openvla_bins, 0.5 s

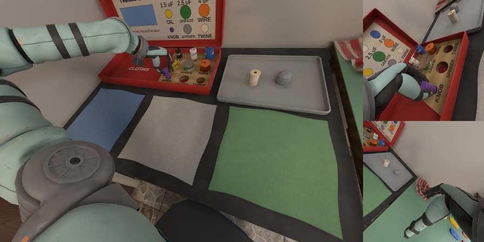R 370 -23 60, 20 53 83, 33 -83 45, 81, tips 13 -10 103, 18 89 104, 3 90 105. L -60 -192 536, 20 53 83, -75 63 -22, 15, tips 13 -26 104, 18 -53 105, 3 -53 105. Base. Head 38 42. Camera 385, -20 -53 -83

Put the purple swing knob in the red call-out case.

128 128 128 128 128 128 255 128 128 128 128 128 128 128 128 128 130 133 136 128 128 128 0 128 128 128 128 128 128 128 128 128 128 128 128 128 128
